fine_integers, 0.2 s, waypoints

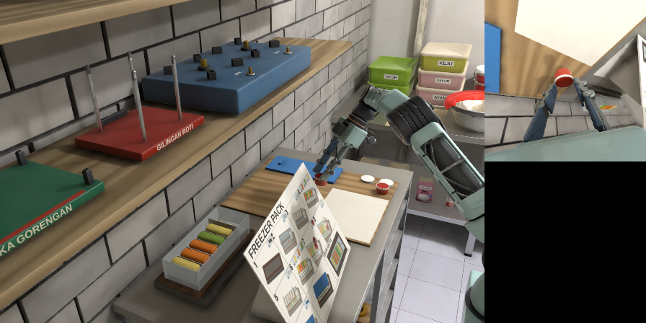R 566 -319 137, 41 41 -82, -71 71 0, 42. Base. Camera 168 881 825, 45 -77 -46, -87 -48 -5
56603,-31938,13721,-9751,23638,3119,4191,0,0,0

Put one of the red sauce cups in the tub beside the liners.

59630,-27369,14374,-9766,23646,3130,3228,1,4,0
